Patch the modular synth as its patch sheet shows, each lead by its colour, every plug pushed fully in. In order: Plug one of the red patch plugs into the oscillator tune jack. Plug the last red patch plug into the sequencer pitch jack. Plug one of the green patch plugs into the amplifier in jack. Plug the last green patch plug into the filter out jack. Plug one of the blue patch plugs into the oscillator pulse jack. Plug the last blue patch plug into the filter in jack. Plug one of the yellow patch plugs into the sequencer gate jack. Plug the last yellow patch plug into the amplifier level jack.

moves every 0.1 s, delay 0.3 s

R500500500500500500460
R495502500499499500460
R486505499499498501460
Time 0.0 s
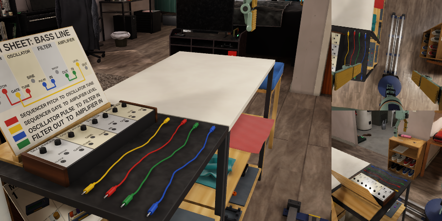C523 R566530416500600500590500455176e544379321

R474511499497497501460
R463516497496496502460
R453520498494495503460
R448522497493495505460
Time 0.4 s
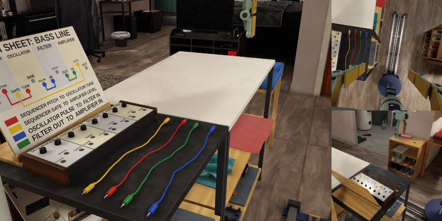C523 R560533415499600498591500458141e542379323

R445524498492495505460
R445526497492496506460
R445527497491497506460
R446528497491498507460
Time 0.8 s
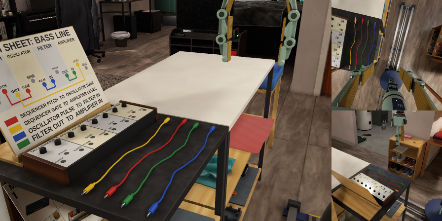C523 R538542414496599488594499465083e535384333

R446530498490499507471
R447530497490499507500
R448532498489500508500
R449534497489502508500
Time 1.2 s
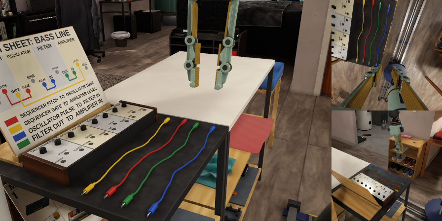C523 R514554412491596474595500468026e526392349

R451537498488503508500
R453538497487504508500
R456541499487506508500
R460543498486507508500
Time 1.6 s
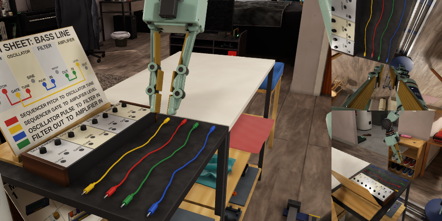C523 R495567411485590460595501468025e519403362

R465546499486508508500
R471547499487508508500
R479545499488508507500
R487540500491507505500
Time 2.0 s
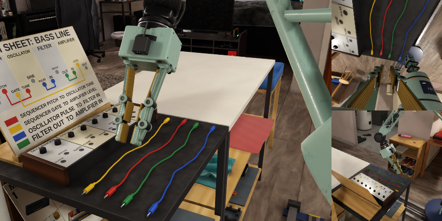C523 R474587410473576441591501460025e509430388

R494532500494505504500
R498519500
R500510501500502501500
R500504500
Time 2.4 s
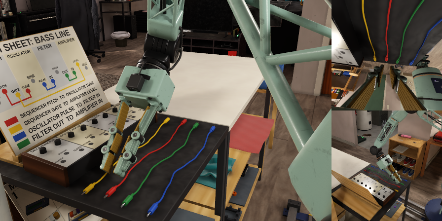C523 R468603409465566433588499453025e508448399

hold
hold
hold
R499506500
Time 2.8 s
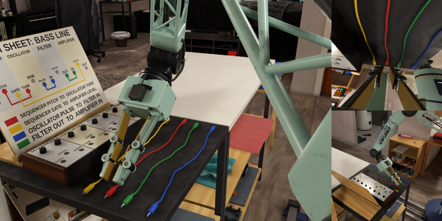C523 R468607409463564433587500452025e508454403

R498512500501499500500
R498514500
R499511500500499500500
R500508500
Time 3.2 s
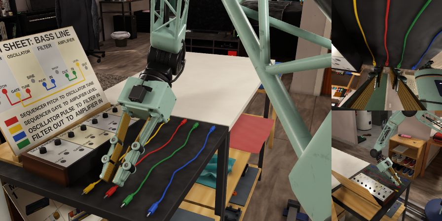C523 R467610409463564433588500452025e508455404

R500505500500500500475
R500503500
hold
hold
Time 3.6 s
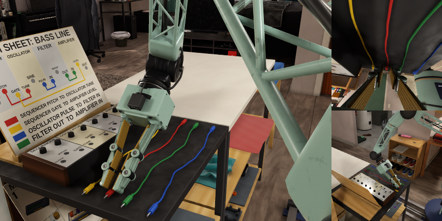C523 R467613409464564432588500453024e507458405

hold
hold
R500495500502499499500
R500488501504498498500
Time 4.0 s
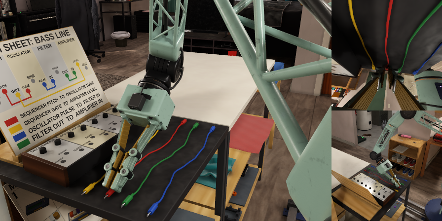C523 R467613409464564432588500453011e507459405

R499484502509493495500
R499484504514488491500
R499484505518483488500
R499484506521480486500
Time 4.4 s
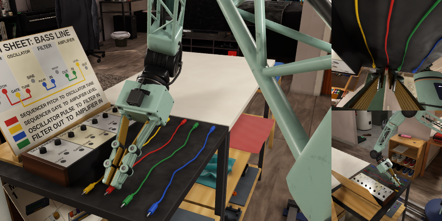C523 R467609410468569435590501456011e505451401

R498485508522479486500
R497485509523478488500
R497486510523478490500
R496487511523478491500
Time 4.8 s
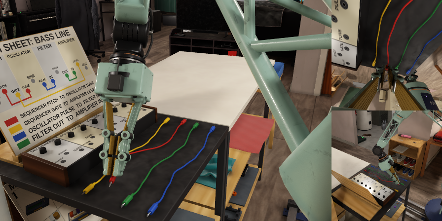C523 R467604412491586450597496477011e495437390

R496488512522476493500
R495489513521476496500
R495489514520476499500
R494490514519477502500
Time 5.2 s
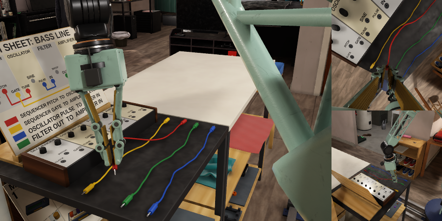C523 R466598416514597481599487506011e482421373

R493491514517477507500
R492492516515477511500
R494494512510482510500
R496496506505490507500
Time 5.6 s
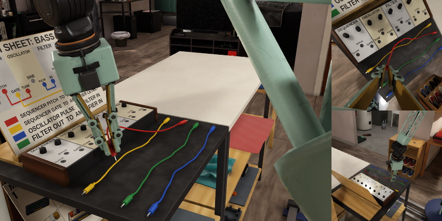C523 R463594423512598517590482539011e480408357

R498499503502495504500
R498500503502496503500
R498500503502496503500
R499499503502496503500
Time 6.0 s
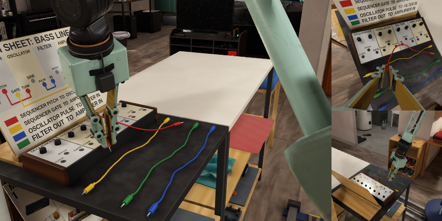C523 R461592427497596527583487554011e485405356

R499498504502496503500
R499499504502497503500
R499499503501497503500
R497499503501496503500
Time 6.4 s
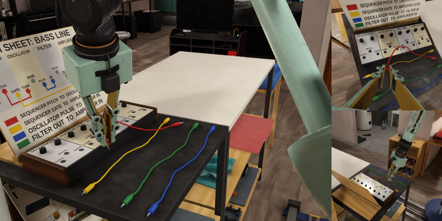C523 R460592428492595530580489558011e488405356

R498501499501496503500
R498498503502496503500
R498499507504494504500
R497507501506488508500
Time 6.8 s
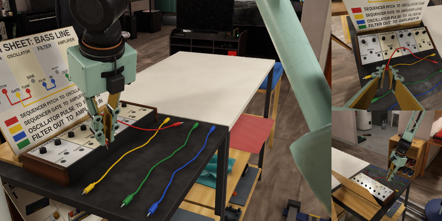C523 R459592429486594531578491562011e490405357

R488485536515484516500
R491507512510480518500
R488504515506483518500
R490504512503486516500
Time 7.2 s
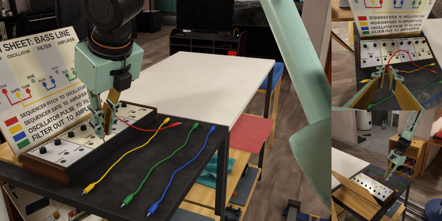C523 R457591434471588537567491574011e495406362

R490507511502490512500
R494507508501495507500
R495504504501498503500
R498503502
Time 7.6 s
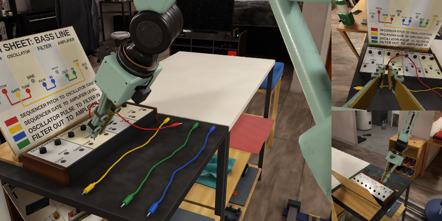C523 R452593440447578533552499585011e505415374

hold
R500500500
hold
hold
